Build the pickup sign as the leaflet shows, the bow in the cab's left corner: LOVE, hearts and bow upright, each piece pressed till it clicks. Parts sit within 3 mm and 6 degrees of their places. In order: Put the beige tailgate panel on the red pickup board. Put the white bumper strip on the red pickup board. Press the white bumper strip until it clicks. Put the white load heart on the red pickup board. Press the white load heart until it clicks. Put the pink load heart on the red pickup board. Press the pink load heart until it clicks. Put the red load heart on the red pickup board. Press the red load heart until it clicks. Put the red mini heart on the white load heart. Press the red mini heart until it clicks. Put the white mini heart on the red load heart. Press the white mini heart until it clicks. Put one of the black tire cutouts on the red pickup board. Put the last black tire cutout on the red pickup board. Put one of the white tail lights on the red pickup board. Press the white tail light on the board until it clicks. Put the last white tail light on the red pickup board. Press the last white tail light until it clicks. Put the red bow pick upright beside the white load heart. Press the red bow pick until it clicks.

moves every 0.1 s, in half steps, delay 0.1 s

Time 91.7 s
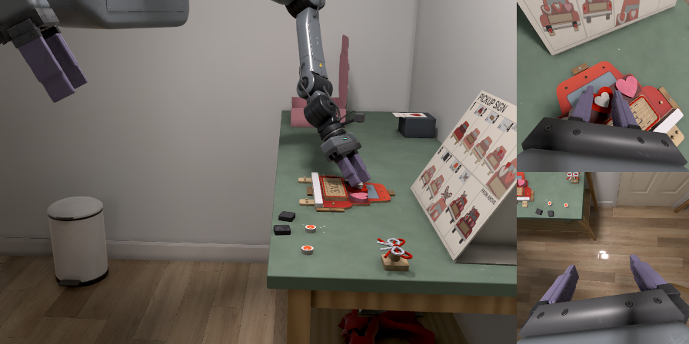C517 R437525420543590506516499401094e337449438 L566605564546576453429500430032e533492645

L500480500
L500484500
hold
hold
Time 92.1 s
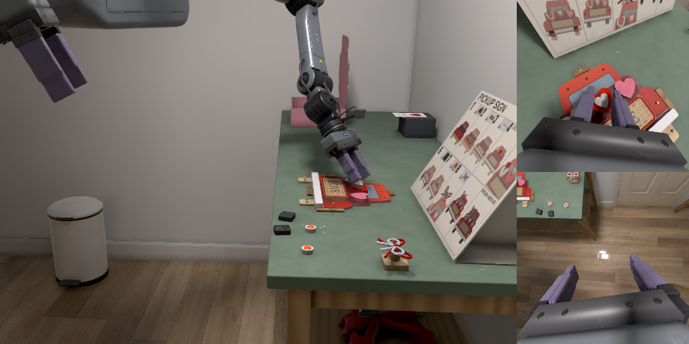C517 R437525420543590506516499401094e337449438 L566603565546576453429500430032e533491646

L500500500500500500477
hold
hold
hold
hold
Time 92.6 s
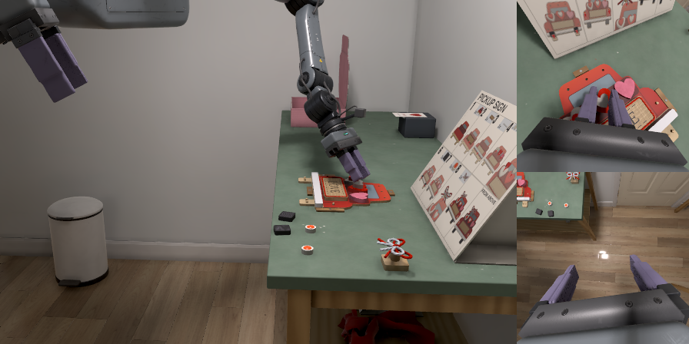C517 R437525420543590506516499401094e337449438 L566602565546576453429500430016e533491647

hold
hold
L500504500
L500508498
L500512498
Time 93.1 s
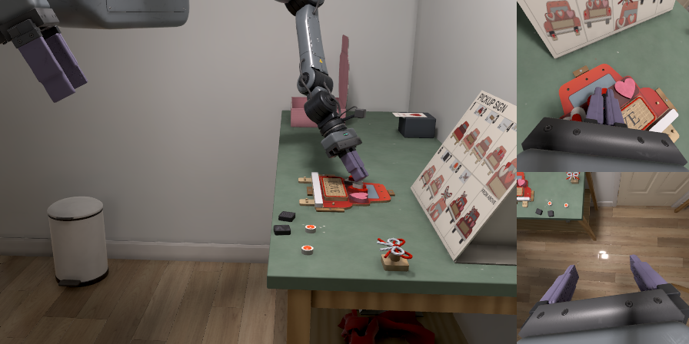C517 R437525420543590506516499401094e337449438 L566603565546576453429500430008e533491646

L502516498
L502520498
L502524498
L502524498
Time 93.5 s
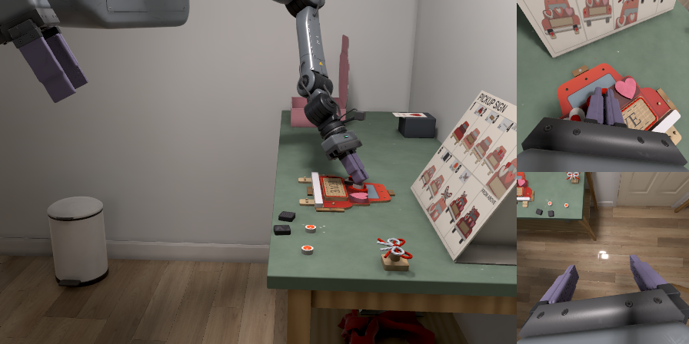C517 R438525420543590506516499401094e337448438 L566604564546575453429500430008e533492645

L502522498
L500508500
L498496502502500500524
L498494502
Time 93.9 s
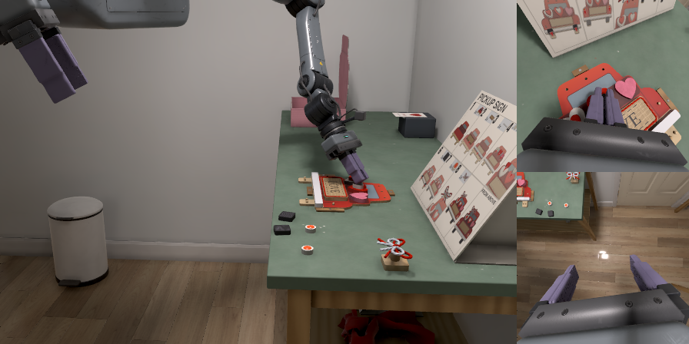C517 R437525420543590506516499401094e337449438 L566604564546576453429500430008e533492646

L500494500
hold
hold
hold
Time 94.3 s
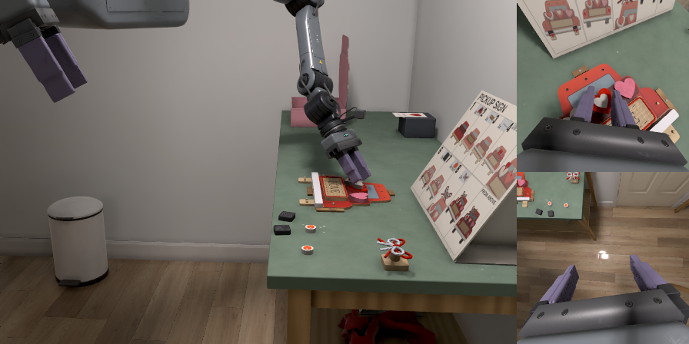C517 R437525420543590506516499401094e337449438 L566603564546576453429500430032e533491646

hold
L500504500
L500506500
L500510500
L500514500
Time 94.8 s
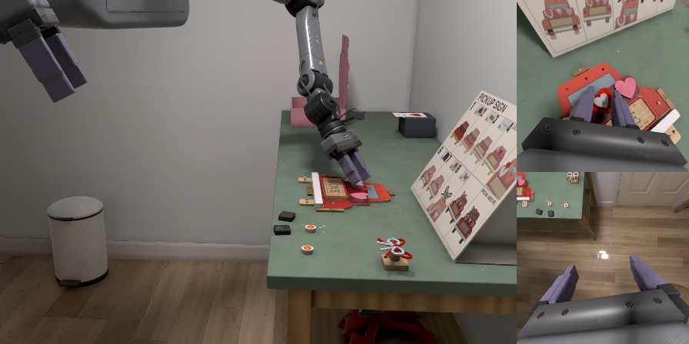C517 R437525420543590506516499401094e337449438 L566604564546576453429500430032e533492646

L500510500
hold
hold
L500500500500500500482
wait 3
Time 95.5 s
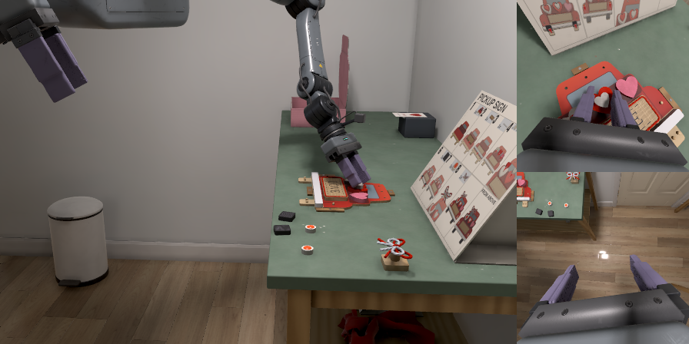C517 R437525420543590506516499401094e337449438 L566606564546576453429500430032e533493645

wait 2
L500500500500500500490
L500498500500500500490
L500496500
hold
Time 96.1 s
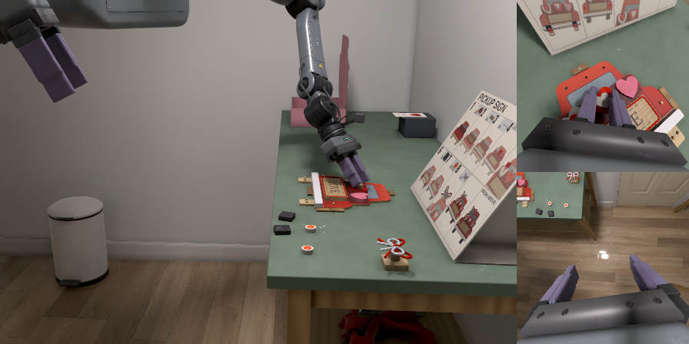C517 R437525420543590506516499401094e337449438 L566606564546576453429500430025e533493645

hold
hold
L500498500
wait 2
L500502500
L500504500500500500510
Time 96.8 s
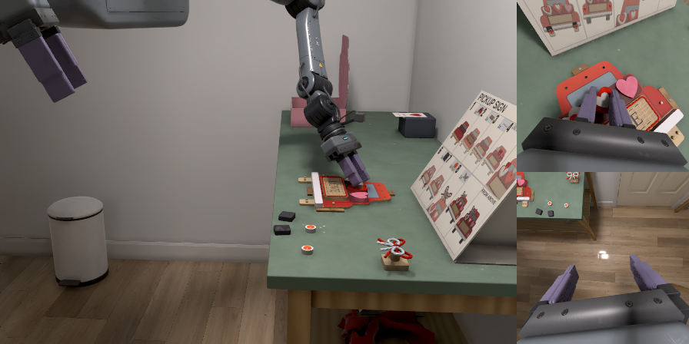C517 R437525420543590506516499401094e337449438 L566605564546575453429500430025e533493645

L500502500500500500507
hold
hold
hold
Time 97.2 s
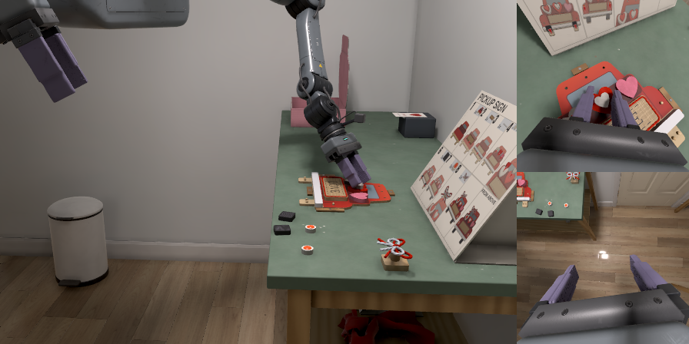C517 R437525420543590506516499401094e337449438 L566606564546575453429500430033e533493645

L500488500
L496474498
L483472485500496502500
L464478469500492502503
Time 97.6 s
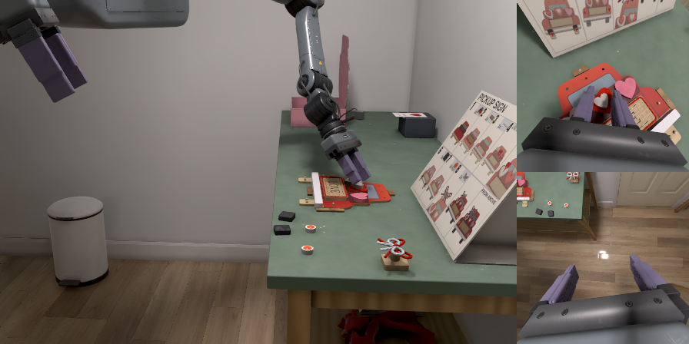C517 R437525420543590506516499401094e337449438 L566604564546575453429500430032e533491646

L446488452502486502500e514516473
L432498441502482502506e522530454
L427500434502480502500
L427502436502480502500
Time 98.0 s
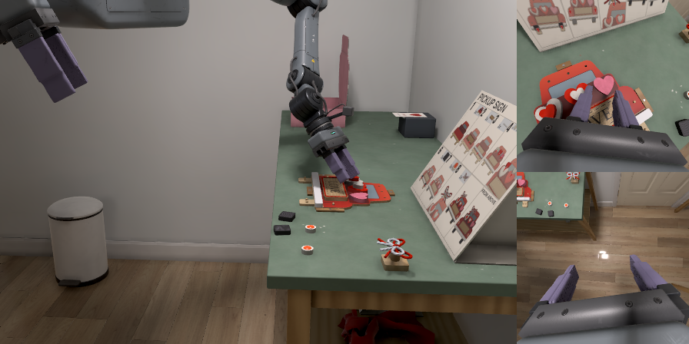C517 R437525420543590506516499401094e337448438 L555600554549577458436499423038e535494641

L427500434502480502500
L427500434502480502505
L427500434502480502500
L425502436504480504500
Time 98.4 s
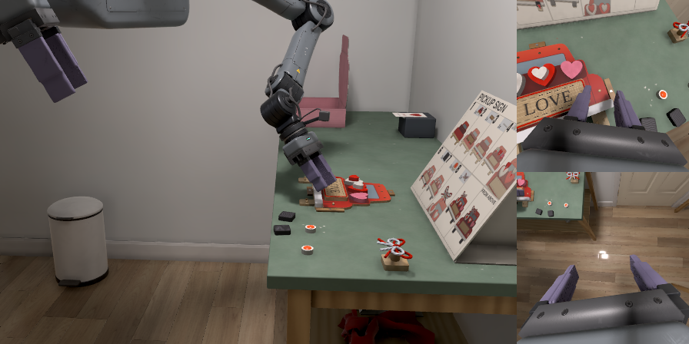C517 R437525420543590506516499401094e337448438 L539600540553578467449499414043e538506627

L427508438504482502500
L432514443502482502500
L449518454500488502500
L466522471500494500500
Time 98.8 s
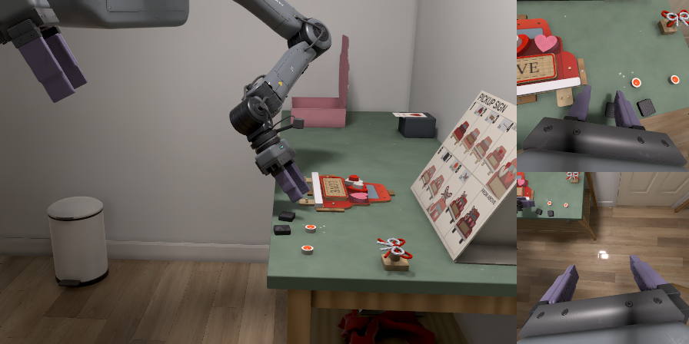C517 R437525420543590506516499401094e337448438 L523601526556580477462500408043e533522611

L485514487
hold
L500502502
L500502502500500502500
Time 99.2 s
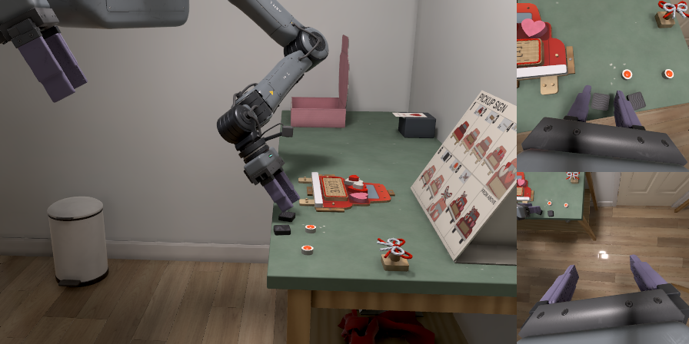C517 R437525420543590506516499401094e337448438 L518604522556580478464500407043e531525604

hold
L500500500
hold
L500510500
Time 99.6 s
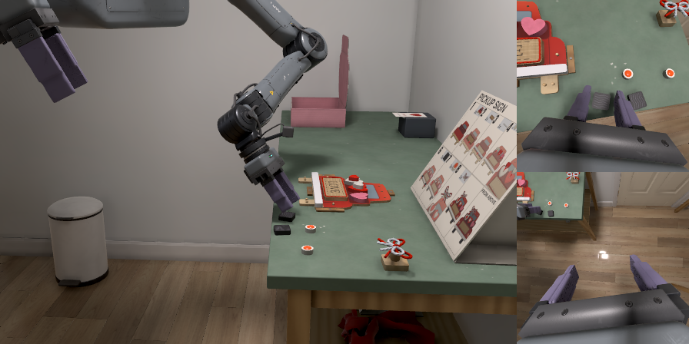C517 R437525420543590506516499401094e337448438 L518605522556580478464500407043e531526605

L498522500
L498524500500498498500
L500520500
L500512500500500500500
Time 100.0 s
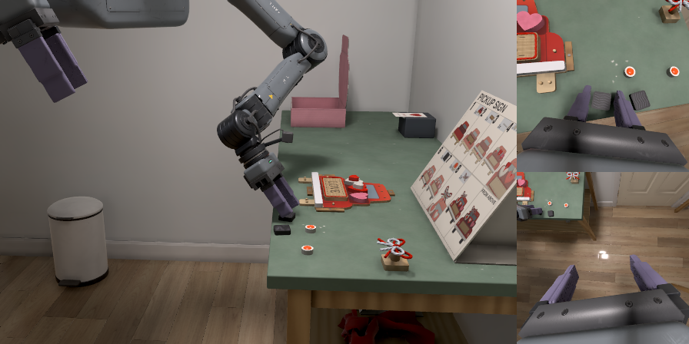C517 R437525420543590506516499401094e337448438 L518608522556580479465500406043e531526603

hold
hold
L500500500500500500479
hold
hold
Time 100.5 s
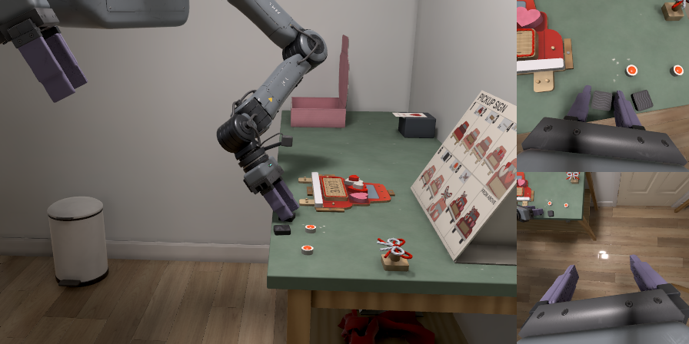C517 R437525420543590506516499401094e337448438 L518610522556580479465500406043e530527602

hold
hold
hold
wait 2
L500486500
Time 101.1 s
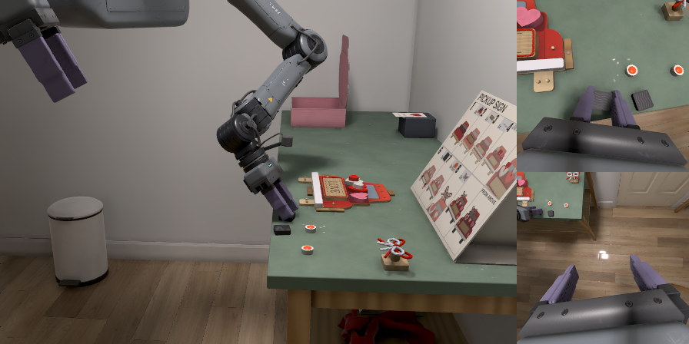C517 R437525420543590506516499401094e337448438 L518610522556580479465500406033e530527602

L500472502
L509462513500496500500
L518458527500490500500
L530466550500482500500
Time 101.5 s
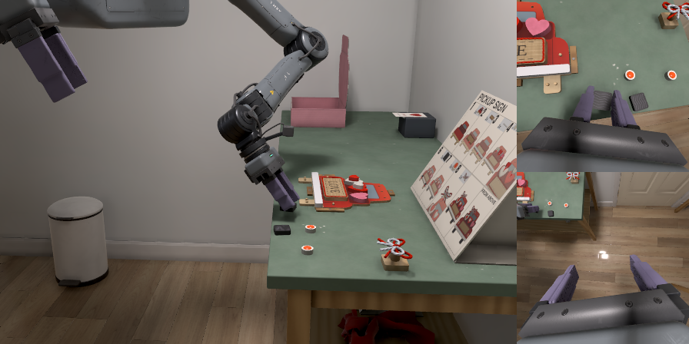C517 R437525419543590506516499401094e337448438 L519603524557580480467500406033e532525605

L541482571500472500500
L546500580500470500500
L544512576500472500500
L534520557500480498500
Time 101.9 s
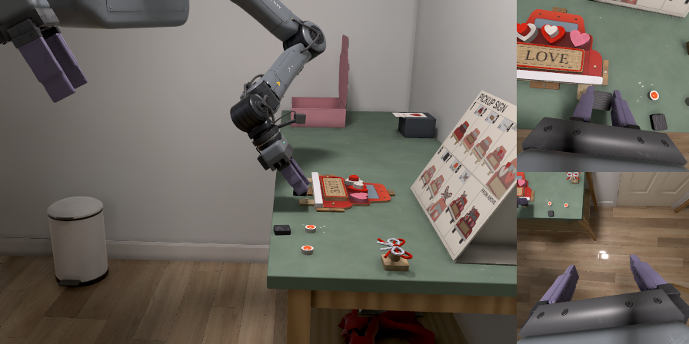C517 R437525420543590506516499401094e337448438 L528601540559580491486499401033e531522617

L521526536500490498500
L511520515500496500500
L502512504
hold
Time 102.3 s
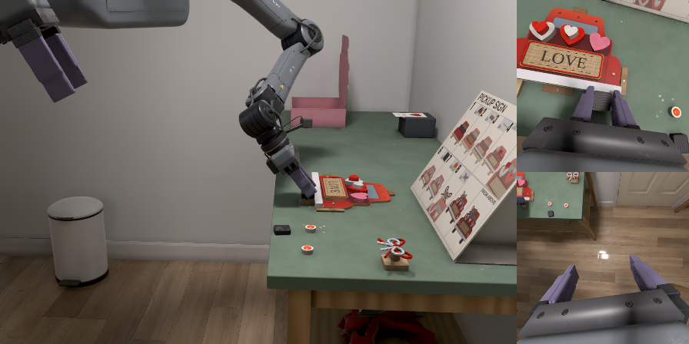C517 R437525420543590506516499401094e337448438 L532605546560580496494500400033e530520623

hold
hold
hold
L500504502
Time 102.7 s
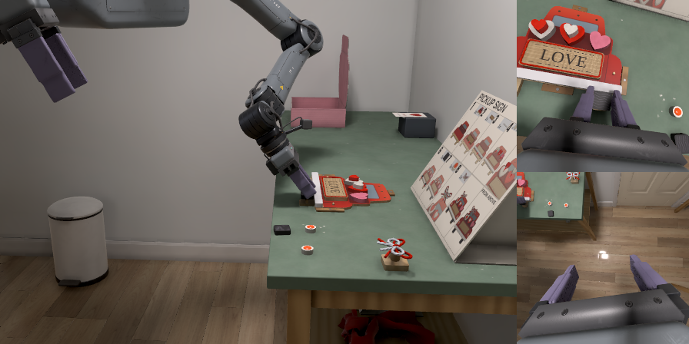C517 R437525420543590506516499401094e337448438 L532605546560580496494500400033e530521623

L498508502
L498510500502500500500
L498508500
L500506500
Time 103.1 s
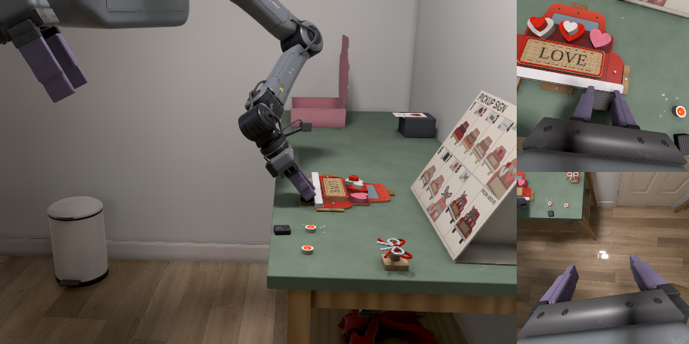C517 R437525420543590506516499401094e337448438 L531607546560580496494500400033e530521622

L502504500
L500504500
hold
L500500500
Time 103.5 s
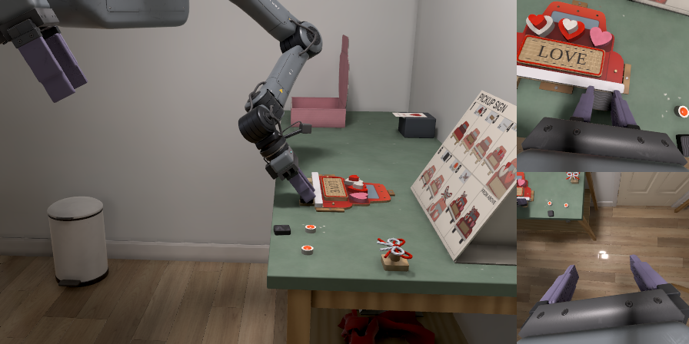C517 R437525420543590506516499401094e337448438 L531608547560580497494500400033e530522622

hold
hold
L502506500
L502512500
L502514500
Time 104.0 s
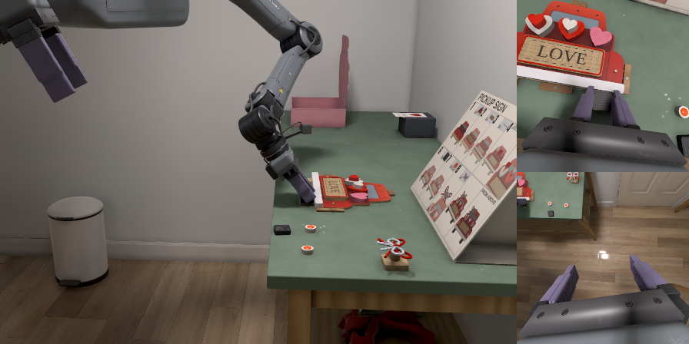C517 R437525420543590506516499401094e337448438 L532608547560580496494500400033e530522622

L502518500
L504518500
hold
hold
L502510500
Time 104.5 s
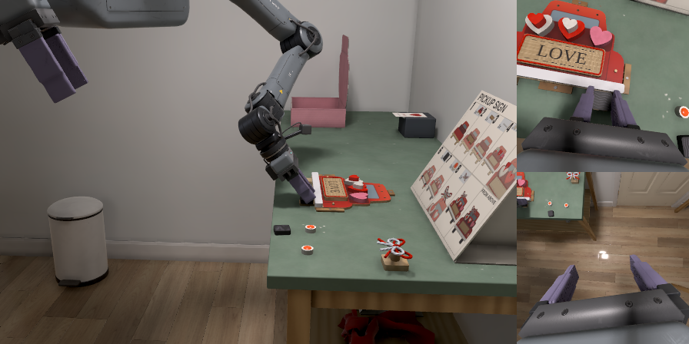C517 R437525420543590506516499401094e337448438 L531608546560580497494500400033e530522621

L500504500
L500498500
L500494500
hold
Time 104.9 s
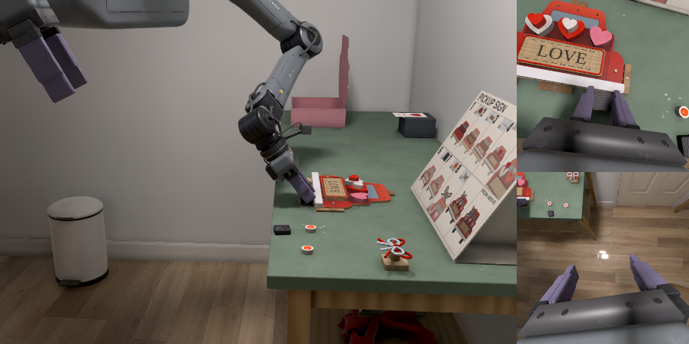C517 R437525420543590506516499401094e337449438 L531608546560580496494500400033e530522621

hold
hold
hold
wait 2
L502502500
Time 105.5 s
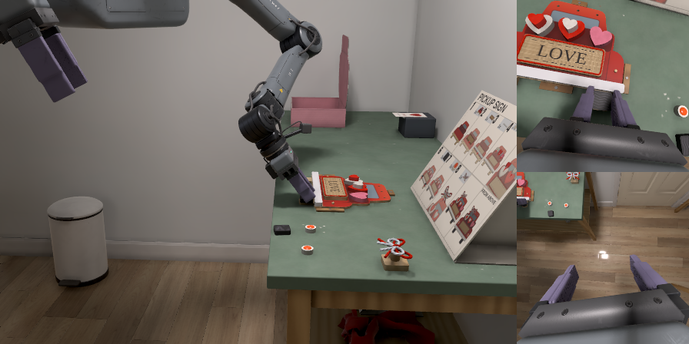C517 R437525420543590506516499401094e337448438 L531608547560580496493500400033e530522622

L500504500500500498510
L500502500500500498507
hold
hold
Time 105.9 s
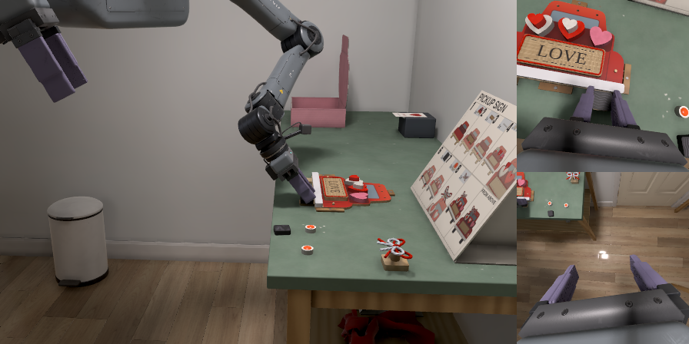C517 R437525420543590506516499401094e337448438 L531608547560580496493500400033e530521621

L500500500
hold
L500498500
L500486500
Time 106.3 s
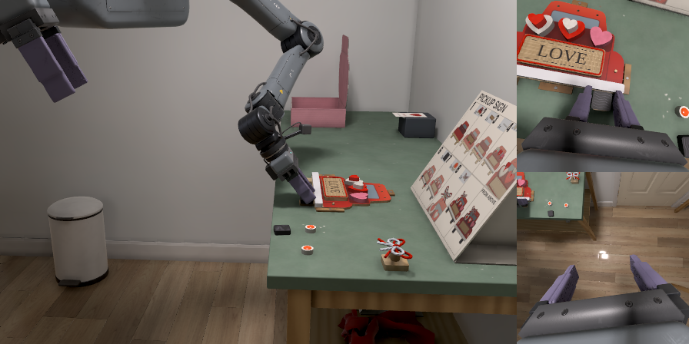C517 R437525420543590506516499401094e337448438 L531608547560580496494500400040e530522621

L500474498500502500500
L497470488500510500500
L490470473500520500500
L487476465500528500500
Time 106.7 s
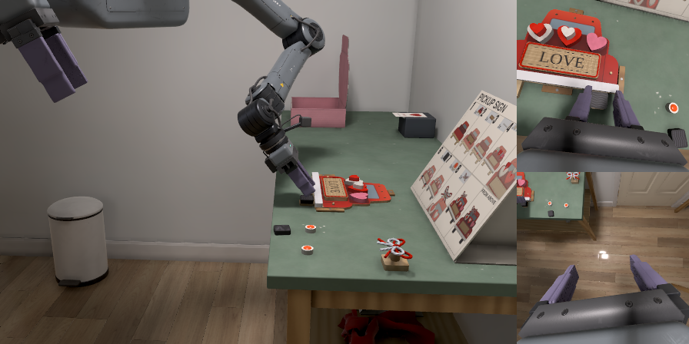C517 R437525420543590506516499401094e337448438 L531603545560580493488500401040e531520622

L487486461500534500500
L485494461500536500500e515486487
L485498461500536502500e511490489
L483502463500536502500e515484487
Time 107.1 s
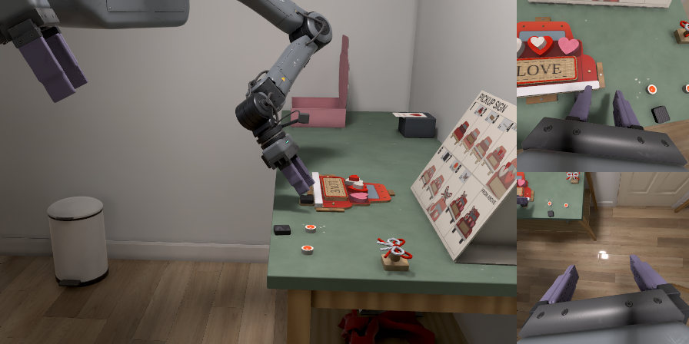C517 R438525420543590506516499401094e337449438 L528600537557580480467500406040e535516619

L487500461500538500503e515482483
L485500463500538500500
L483500463500536500500
L483500463500536500500
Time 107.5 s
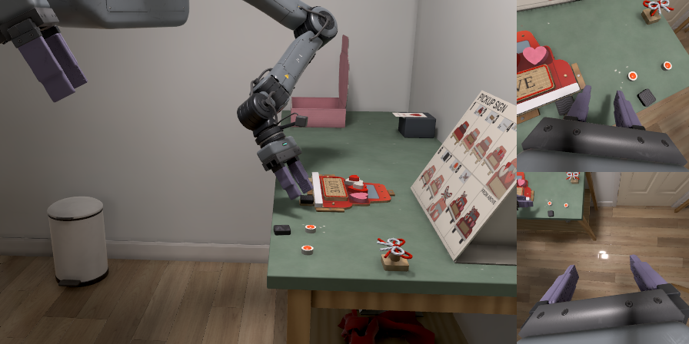C517 R437525420543590506516499401094e337448438 L524600528548580463439500421043e539512616

L483500463500536502500
L483500465500536502500
L483500465500536500500
L483500463500536500500
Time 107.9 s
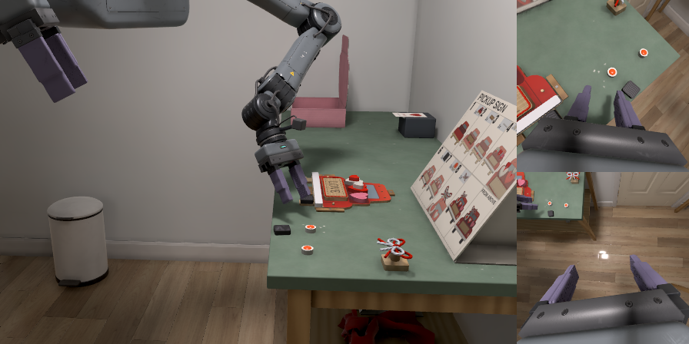C517 R437525420543590506516499401094e337448438 L520600519535580452419500441043e541510613

L483500463500536500500
L483500465500536502500
L481502464500536502503
L481506462500536500500
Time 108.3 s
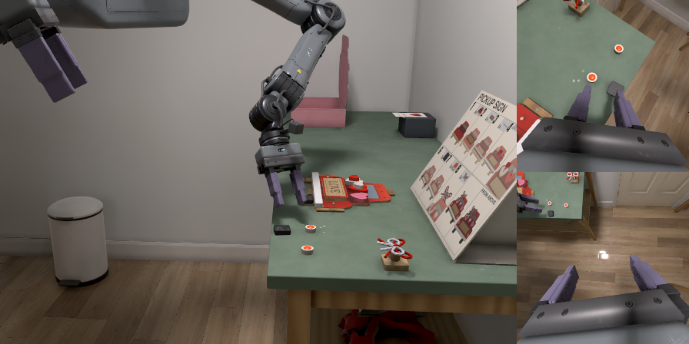C517 R437525420543590506516499401094e337448438 L517600511521580444406500466043e543508609

L479514460500536500500
L483518465500528500500
L486520473500518500500
L491514485500510502500
